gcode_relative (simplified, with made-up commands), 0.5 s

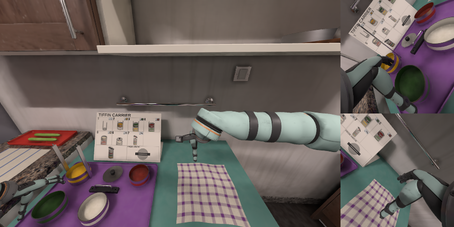R 526 -71 246, 0 0 -100, 100 0 0, 81, tips 13 -10 103, 18 89 104, 3 90 105. L 405 504 90, 0 0 -100, -97 24 0, 81, tips 13 24 95, 18 -103 95, 4 -104 97. Base. Camera 171 6 575, 90 4 -43, 4 -100 -1

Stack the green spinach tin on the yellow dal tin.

T2 G91 G1 X-0.6 Y-0.3 Z-38.9 A0.0 B0.0 C0.0 S80.4
T2 M100 (thumb) -0.1 -12.0 5.8
T2 M100 (index) -0.1 8.1 3.3
T2 M100 (middle) 0.0 6.5 1.9
